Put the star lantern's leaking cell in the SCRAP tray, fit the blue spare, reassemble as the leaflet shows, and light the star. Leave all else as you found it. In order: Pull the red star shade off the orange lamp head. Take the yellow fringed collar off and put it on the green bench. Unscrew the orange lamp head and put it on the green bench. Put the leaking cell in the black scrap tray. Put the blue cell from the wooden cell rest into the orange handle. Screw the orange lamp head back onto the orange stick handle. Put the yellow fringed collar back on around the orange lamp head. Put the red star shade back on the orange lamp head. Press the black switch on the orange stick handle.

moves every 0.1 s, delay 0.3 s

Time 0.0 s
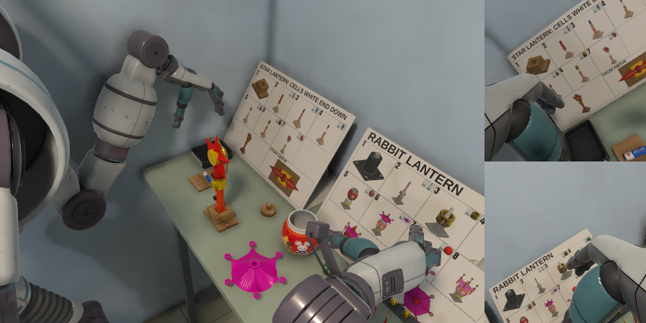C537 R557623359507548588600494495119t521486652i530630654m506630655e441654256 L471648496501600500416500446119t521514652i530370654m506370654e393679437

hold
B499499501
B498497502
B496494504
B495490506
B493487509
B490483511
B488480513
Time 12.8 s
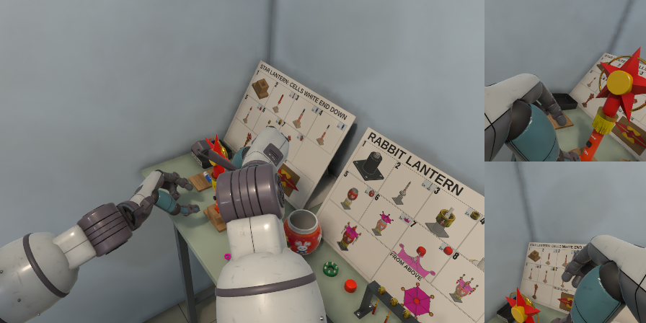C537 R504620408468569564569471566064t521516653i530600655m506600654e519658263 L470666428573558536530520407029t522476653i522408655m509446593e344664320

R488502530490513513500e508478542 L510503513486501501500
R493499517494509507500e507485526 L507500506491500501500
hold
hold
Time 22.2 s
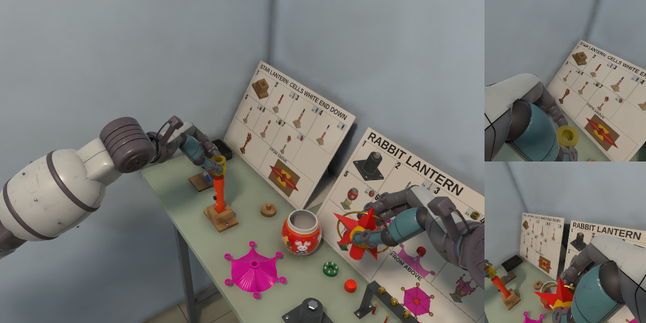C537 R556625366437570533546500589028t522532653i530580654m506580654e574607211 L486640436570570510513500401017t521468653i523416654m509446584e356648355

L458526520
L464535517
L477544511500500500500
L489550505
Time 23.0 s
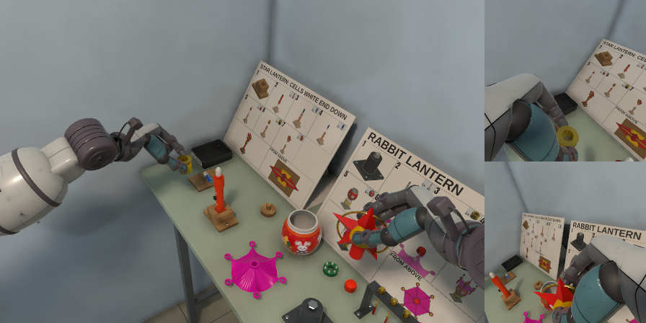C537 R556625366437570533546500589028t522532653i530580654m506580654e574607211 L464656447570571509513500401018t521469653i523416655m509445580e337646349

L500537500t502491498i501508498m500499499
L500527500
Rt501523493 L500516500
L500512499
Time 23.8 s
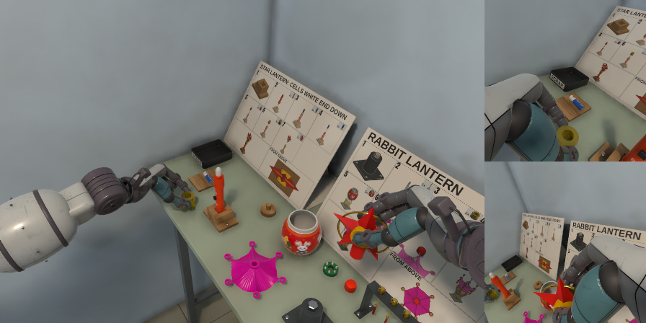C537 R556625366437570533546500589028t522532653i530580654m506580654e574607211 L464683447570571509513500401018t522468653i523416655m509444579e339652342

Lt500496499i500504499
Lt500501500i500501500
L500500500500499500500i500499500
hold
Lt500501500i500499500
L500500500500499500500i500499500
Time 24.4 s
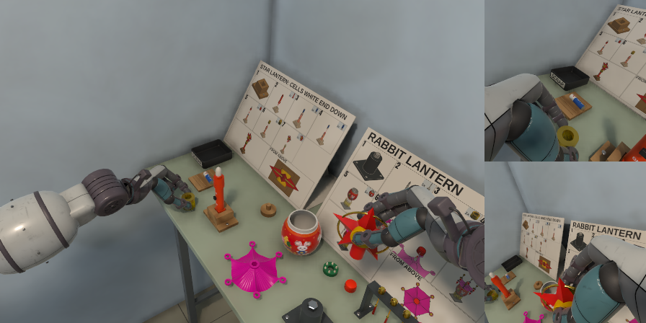C537 R556625366437570533546500589028t521532653i530580654m506580654e574607211 L463683448570571509513500401020t522470653i523415655m509444579e339652342

Lt500505500i499495500m500500501
L500499500t500508500i499492500m500501506
L500492500t500509500i499491499m500500507
L500485500500502500500m500500507
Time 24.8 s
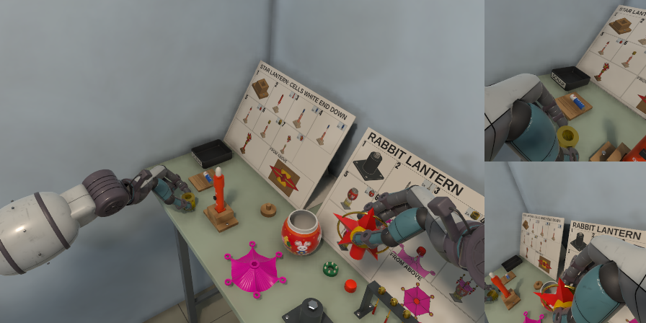C537 R556625366437570533546500589028t521532653i530580654m506580654e574607211 L464684447570571510515500401022t522471653i522413655m509444579e340653341

L501480501501506502500i500498500m500500507
L503477501503512506500m500501506
L506470500505522512500m500501504
L508461500507531517500
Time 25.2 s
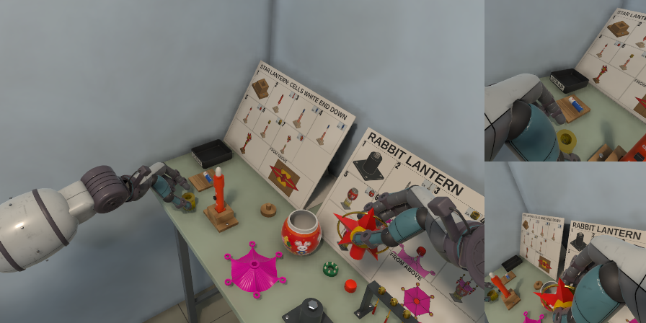C537 R556625366437570533546500589028t521532653i530580654m506580654e574607211 L464680447570571509513500401035t522480653i521404654m509444587e339652342

Rt503523494 L509456501508536519500m500500501
L509457500507538519500
L510457499507539519500
L512455498508540519500
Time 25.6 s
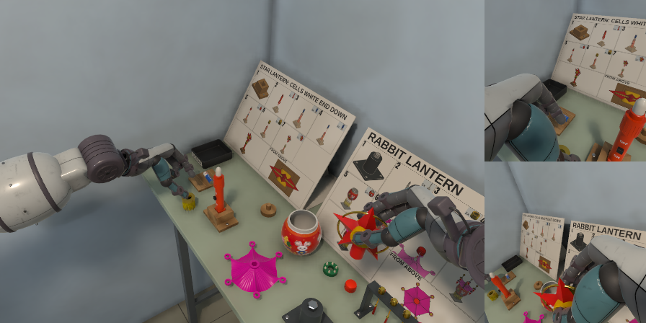C537 R556624366437570533546500589028t521532653i530580654m506580654e574607211 L466667447556583495479509403035t522481653i521404655m509446592e332637358

L514460496509542516500
L516468495508544512500
L517478494507545508500
L517483493507546504500
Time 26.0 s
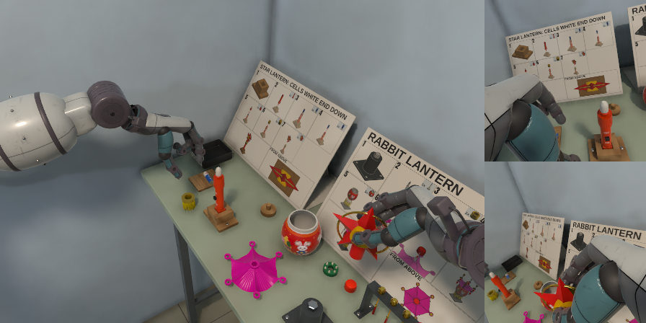C537 R556625366437571533546500589028t522532653i530580654m506580654e574607211 L469650446525595485430507429036t522481653i521404655m509445593e334614379

L518488492506547502500
L519490491505547500500
L520492491505548499500
L520494491505548499500
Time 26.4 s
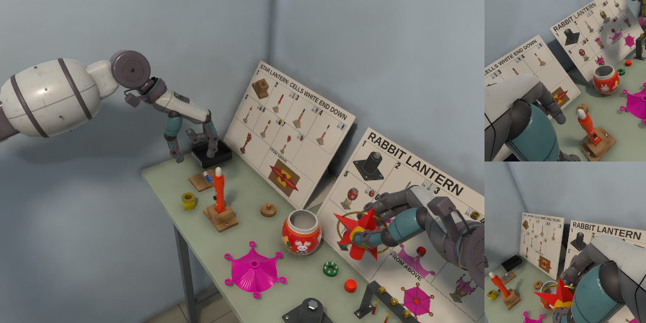C537 R556625366437571533546500589028t522532653i530580654m506580654e574607211 L476641443505599488400504494036t522481653i521404655m509445593e353604391

L519495491505549499500e561481511
L518496491504549499500e562477509
L515497493503548500500e562476506
L512500494503548500500e562476503
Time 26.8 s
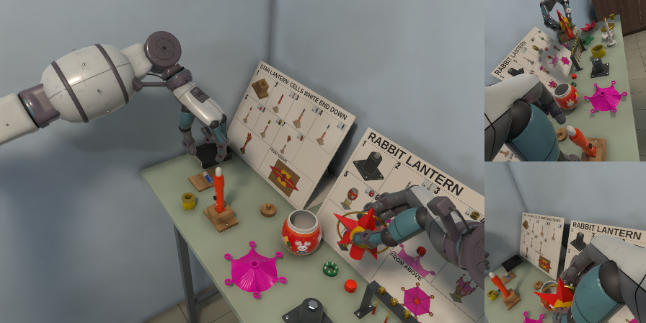C537 R556625366437571533546500589028t522532653i530580654m506580654e574607211 L483639439501600495419503558036t522481653i521404655m509445593e375600395

L509501495502549500500e559473500
L506501497501549501500e554464500
L504503498501548502500e547458500
L502504499501545502500e540458499
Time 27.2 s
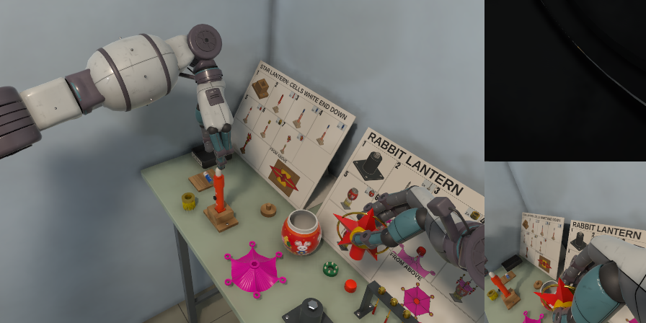C537 R556625366437571533546500589028t522532653i530580654m506580654e574607211 L487638437501600499466501594036t522481653i521404655m509445593e392593397

L500502500500540501500e532466497
L499502500500530501500e522476497
L499502500500519501500
L500501500500509501500e507492499
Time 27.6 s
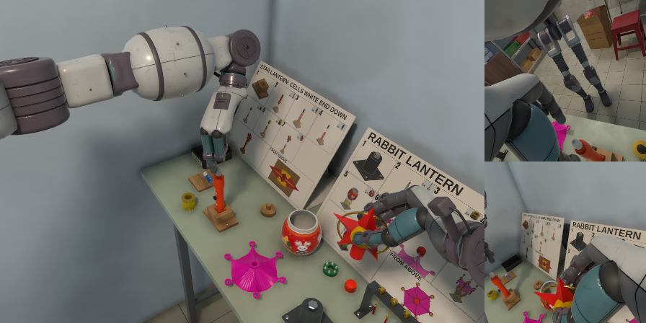C537 R556625366437570533546500589028t522532653i530580654m506580654e574607211 L489640436501600500531499595036t522481653i521404655m509445593e411578397

hold
hold
hold
hold
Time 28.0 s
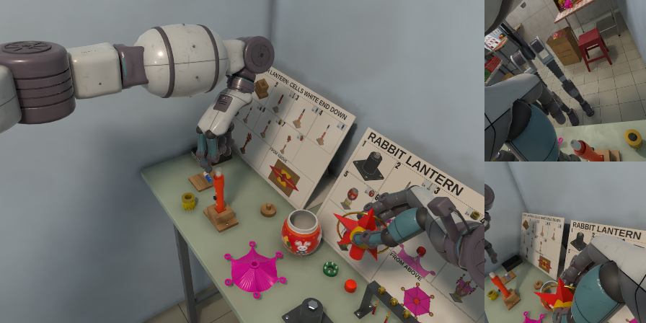C537 R556625366437570533546500589028t522532653i530580654m506580654e574607211 L488640436500600500552500585036t522481653i521404655m509445593e417571396

L501511499t499499500i500501500
L501522499t499495500i500505500
L501532499
L501531500t500496500i500505500
L501528499t500496500i500505500
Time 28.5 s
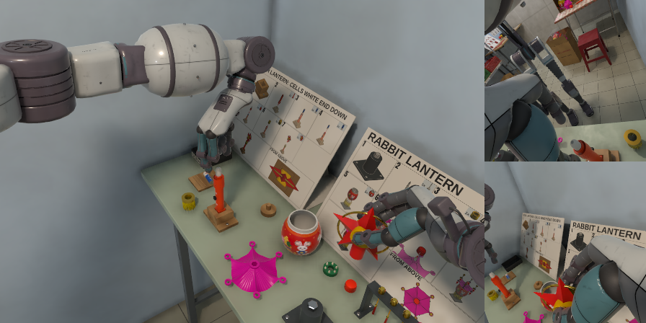C537 R556624366437570533546500589028t522532653i530580654m506580654e574607211 L488641436500600500552500585035t522481653i521404655m509445593e417571396

L500522499i500505500
L500512500t500497500i500505500
Lt500497500i500505500
Lt500496500i501505500
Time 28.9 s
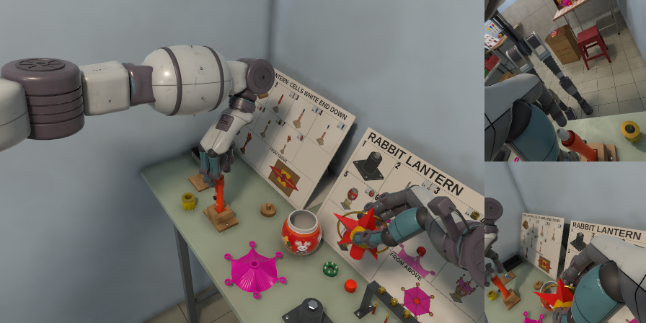C537 R556625366437571533546500589028t522532653i530580654m506580654e574607211 L489655436500600499552501585026t521474653i522412655m509445593e421579393

L500500500500499500500t500496500i501505500
Lt500496500i501505500
Lt500496500i500505500
L500500500501499500500t500496500i500505500
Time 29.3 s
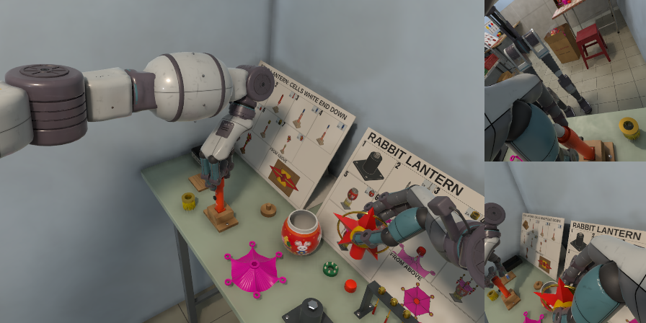C537 R556625366437571533546500589028t522532653i530580654m506580654e574607211 L489657436500600500552500585020t521471653i523417655m509445593e422580392

L500500500501497500500t500496500i500505500
L500500500500488500500i501505498e493499503
L500500500500476500500t501487497i502513496m500500497
L499500501500463500500t502478493i503520492m500501496
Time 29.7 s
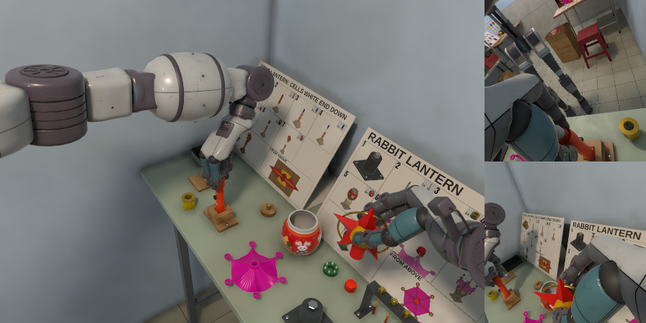C537 R556625366437570533546500589028t522532653i530580654m506580654e574607211 L489657436500600500551500586013t521467653i523423655m509445593e421580393

L499500501500454499500t504477493i504521493m500500496e455509512
L498500500500449499500t506476493i504522492m500500496
L498499500500448499500m500500496
L498500500500449499500m500500496e430510509
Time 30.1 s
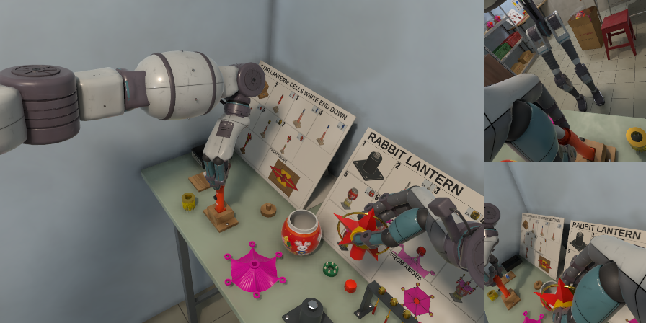C537 R556625366437570533546500589028t522532653i530580654m506580654e574607211 L489657436499600501514499599010t518465653i524425654m509446589e411582396

L499499500500449498500m500500496
L499500500500449498500e431504503
L499500500500449498500m500500496
L499499499500453497500e446486501
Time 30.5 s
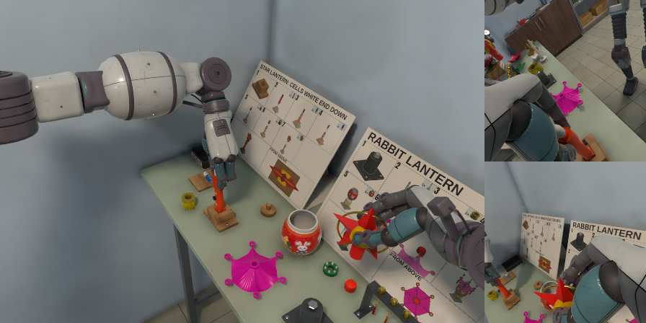C537 R556625366437570533546500589028t522532653i530580654m506580654e574607211 L489657436498600501453498588010t520465653i525425655m509446585e392585399

L500500499501458497500e458465504
L500500499501463498500t506477493m500499498e473451507
L500501498500469498500e486451506
L499500499500474499500e495455505
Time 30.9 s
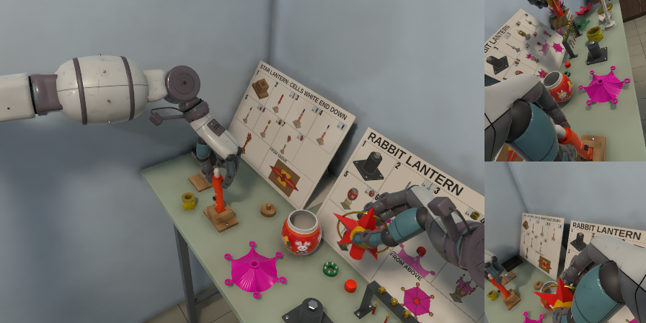C537 R556625366437570533546500589028t522532653i530580654m506580654e574607211 L489657436498600500407498537010t520465653i525425655m509445580e368584400

L498501500500476499500
L498501500500476500500e502472502
L499501500501477500500
L500501500501477500500
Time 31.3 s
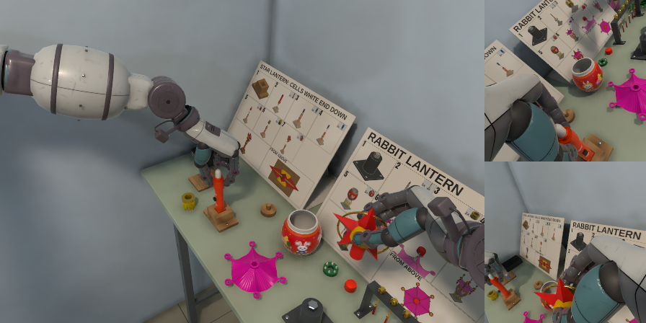C537 R556625366437570533546500589028t522532653i530580654m506580654e574607211 L489657436500600500400500492010t521465653i524425655m509444578e362564403

L500501499500477500500
L499501500500477501500
L499501500501472501500e503509500
L500501500501466501500
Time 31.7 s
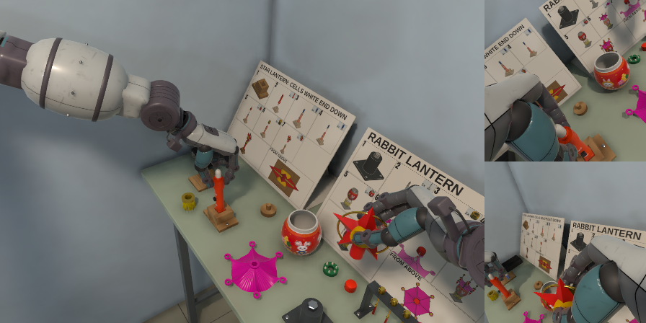C537 R556625366437570533546500589028t522532653i530580654m506580654e574607211 L489657436500600500410500456010t521465653i524425655m509444578e362556403

L501501499501461501500
L501501500501456501500e526513502
L501500500501452501500
Rm500492497 L501500500501449501500e544511501
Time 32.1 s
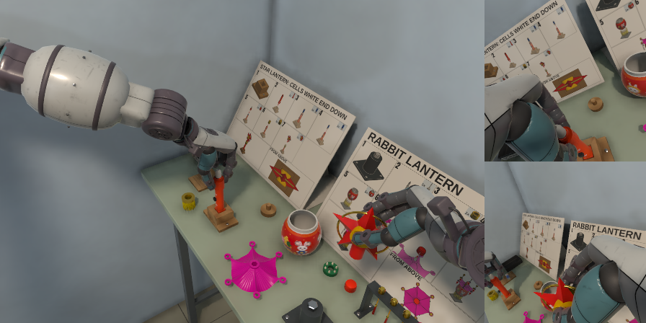C537 R556625366437570533546500589028t522532653i530580654m506580654e574607211 L489657436500600499431500428010t521465653i524425655m509444578e363559403

L501500499501449502500
L501500499501449503500e552513497
L501500499500451503500
L501500499500458502500e543514493
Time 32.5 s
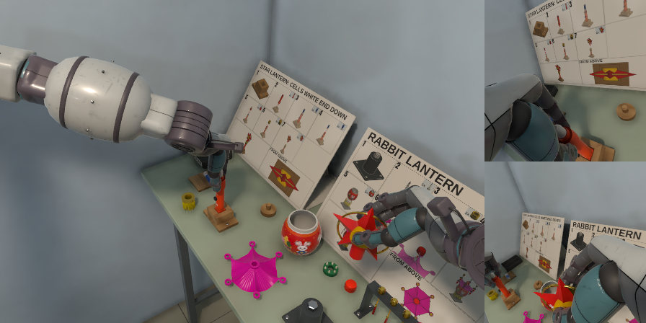C537 R556625366437571533546500589028t522532653i530580654m506580654e574607211 L489657436502600499499499400010t522465653i524425655m509444578e379566404

L500500499500468502500
L500500499500482502500
hold
hold
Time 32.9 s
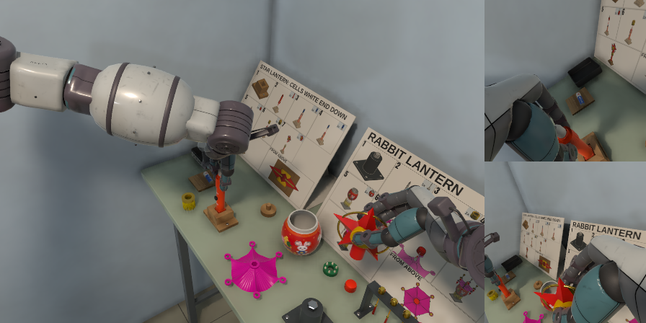C537 R556625366437571533546500589028t522532653i530580654m506580654e574607211 L489657436502600500554499416010t522465653i524425655m509444578e392571402

hold
Lt504484496i502514496
Lt501494499i500506499
Lt499500500i500500499
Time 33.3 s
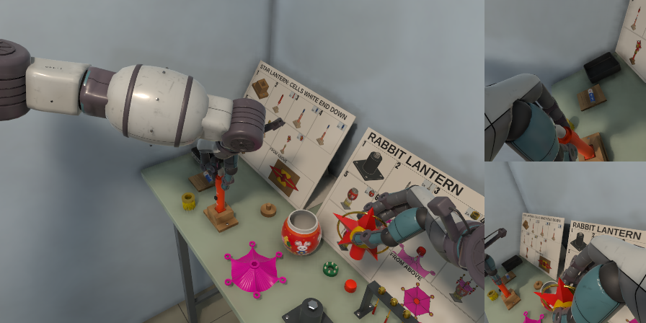C537 R556625366437570533546500589028t522532653i530580654m506580654e574607211 L489657436500600500567500426010t522465653i524425655m509444578e397573401

Lt499501500i500500499
L500501500500501500500
L500500500500503500500t500501499i500499500
L500500500500512500500t500502499i500498500
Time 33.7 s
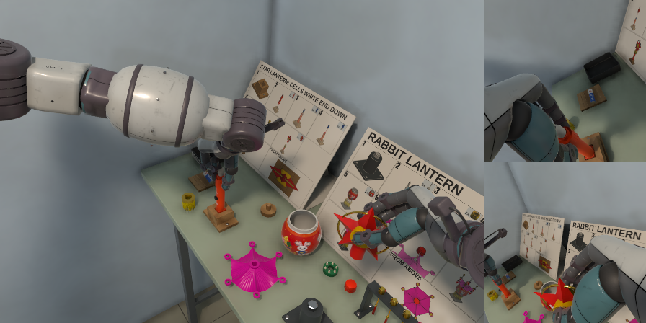C537 R556625366437570533546500589028t522532653i530580654m506580654e574607211 L489657436500600500567500426012t522466653i524423655m509444578e397572401

L500500500500523500500t500506500i499492500m500501504e479489505
L499500500499535499500i499491500m500502508
L498500500499543499500t500503500m500502509e458484506
L498500500499547499500t500499500i499498500m500500508
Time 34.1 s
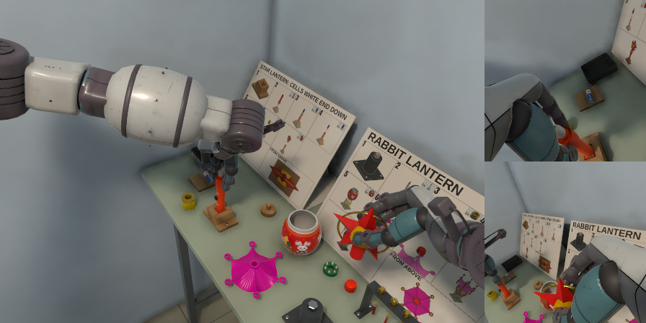C537 R556625366437570533546500589028t522532653i530580654m506580654e574607211 L489657436500600500561500421015t522468653i524421654m509444578e395572401

L499500500499548498500m500499506e454486503
L499500500499548498500
L500499500499548498500m499500502e458489499
L500499500499548498500
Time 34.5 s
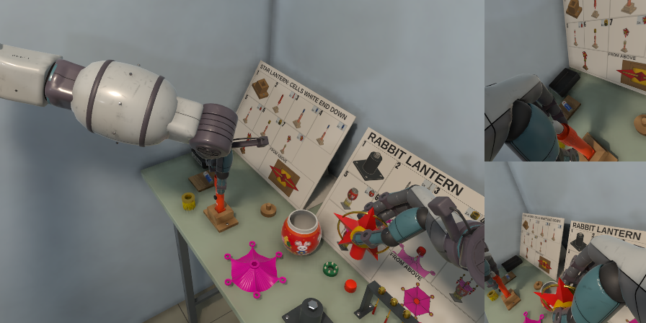C537 R556624366437570533546500589028t522532653i530580654m506580654e574607211 L489657436499600500501500400022t522472653i523413654m509446589e377565404

L500499500499546498500m500500501e476480499
L499502500498539498500e488478500
L500499501498531498500
L500498501499526498500
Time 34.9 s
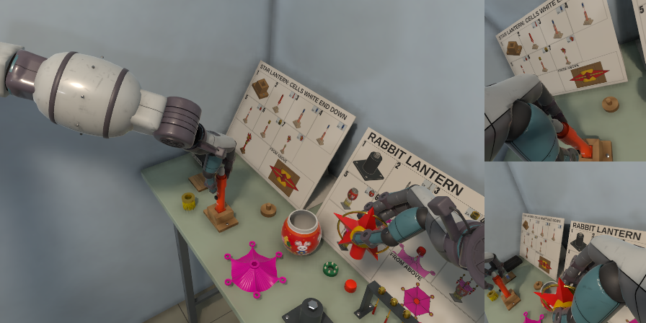C537 R556624366437570533546500589028t522532653i530580654m506580654e574607211 L489657436499600500438499422021t522471653i522413654m508446592e364559404

L500500500499524499500e502490500
L500500501499523499500
L501499501499523499500
L500500501499522499500e493529499
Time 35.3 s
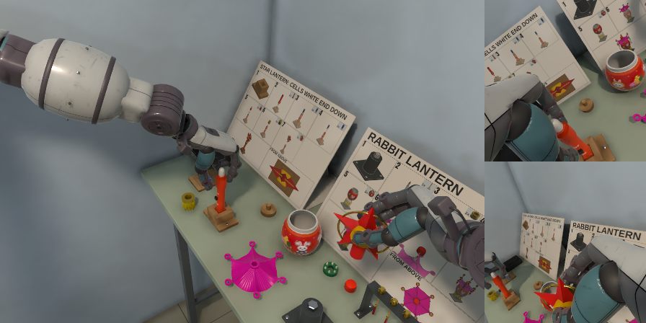C537 R556625366437570533546500589028t522532653i530580654m506580654e574607211 L489657436499600500412499452022t522471653i522413654m509446592e363554404

L500500500499523499500m499499501
L499501500499525500500
L500500501499529500500
L501500500499531499500
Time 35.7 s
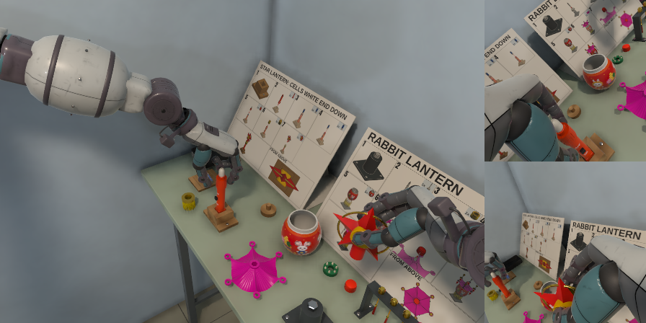C537 R556625366437570533546500589028t522532653i530580654m506580654e574607211 L489656436500600500401500483022t522471653i522413654m509446592e363557403

L501500499500536499500m500500501e525523499
L500500500500541500500
L501500500500545500500
L501502500500547501500m501500500e558509498
